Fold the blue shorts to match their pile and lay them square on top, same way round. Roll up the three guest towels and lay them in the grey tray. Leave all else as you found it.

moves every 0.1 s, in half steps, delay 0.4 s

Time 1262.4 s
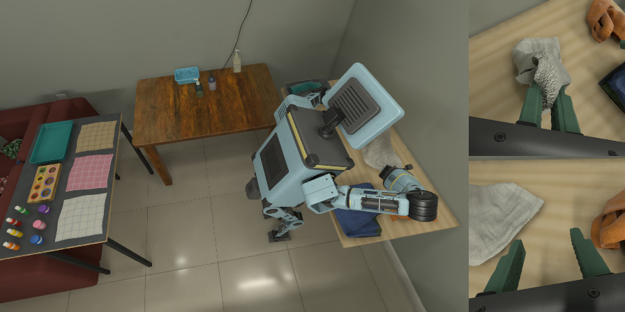C557 R717809415563570533546500411054e669723337 L706781482554572457438500422011e630782551

L474482525499504499500
L474484525499504499500
L476486524499504499500
L477488523499504499500
L480488520
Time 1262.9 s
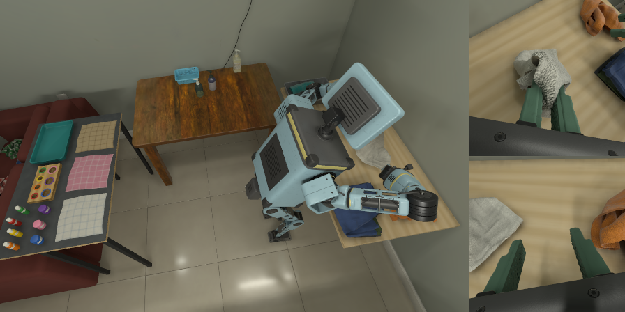C557 R717809415563570533546500411054e669723337 L698775489553571453434500425011e622779557

L488494513500502500500
L496498504
hold
hold
hold
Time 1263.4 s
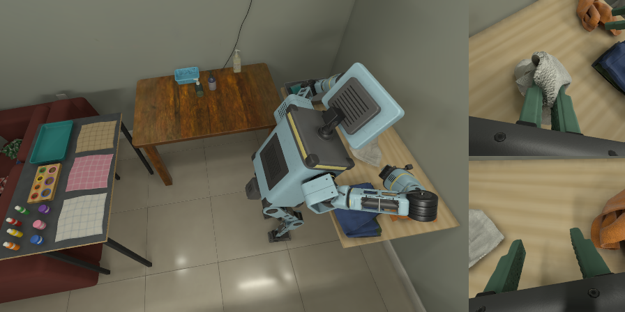C557 R717809415563570533546500411054e669723337 L692772496553570451432500427011e614777562

hold
hold
hold
hold
hold
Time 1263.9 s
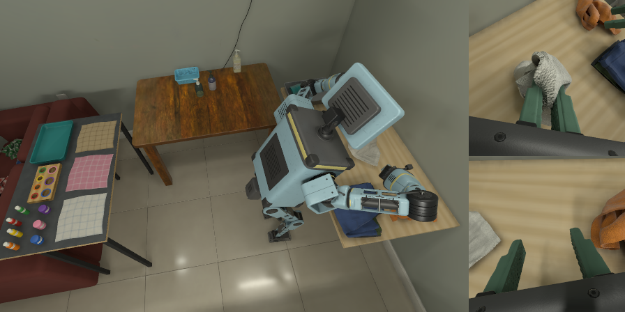C557 R717809415563570533546500411054e669723337 L692772496552570451432500427011e614777563

hold
hold
hold
hold
hold
hold
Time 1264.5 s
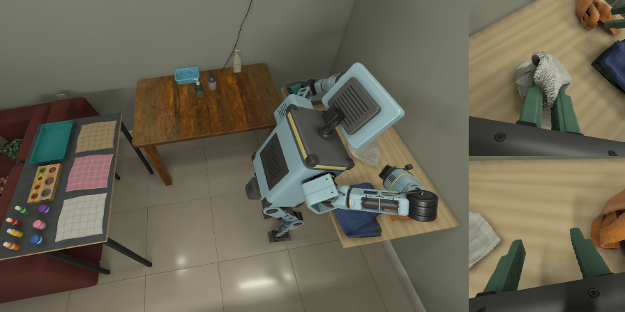C557 R717809415563570533546500411054e669723337 L692772496552570451432500427011e614777563

R500500503501500499500
R501498507503498497500
R502496514504496499500
R503492521509494498500e502502506
R502490530510492496500e504504504
R501490537513490497500e505510503
R499488544516488497500e505514503 Le497496503
R497484548517486495500e507514502
